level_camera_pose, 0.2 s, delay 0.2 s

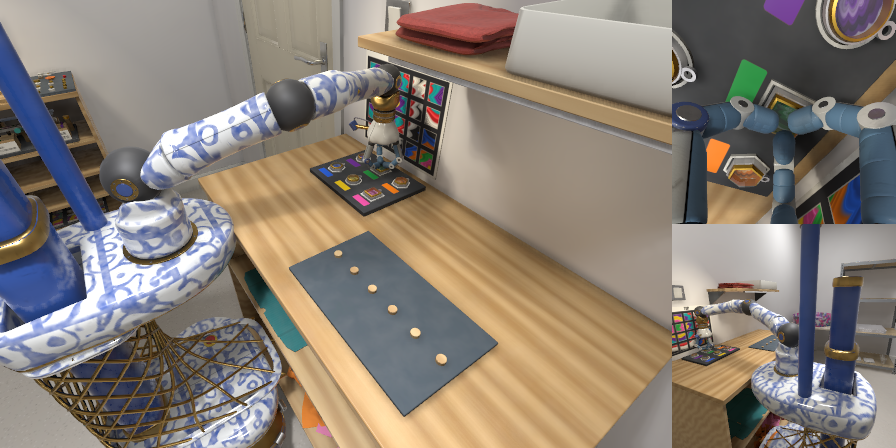R 122 530 925, 1 100 1, 85 -1 53, 10, tips 0 -14 129, 11 6 129, -11 6 129. Base. Camera 556, -1 63 78, 100 2 0
R531632481501600501585499553010t500500500i500500500m500500500 B500500500

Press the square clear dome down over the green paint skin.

R531632481500600501585500553027t500486513i513508512m487507512
